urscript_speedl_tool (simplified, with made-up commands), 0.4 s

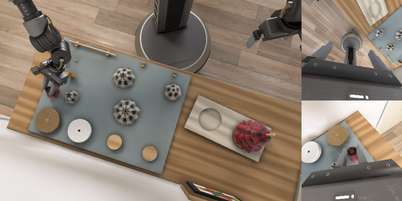R -429 1089 219, -46 71 -54, -77 0 64, 28. L 363 773 311, 0 100 0, -97 0 -23, 110. Base. Camera 1182, 0 99 16, 100 0 0

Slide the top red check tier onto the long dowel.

right: speedl(in_tool([0.075, -0.178, -0.139, 0.30, 0.04, -0.28]), a=5)
right: rq_move(204)
left: speedl(in_tool([0.000, 0.000, 0.000, 0.00, 0.00, 0.00]), a=5)
left: rq_move(0)
set_base([0.000, 0.000, 0.000])
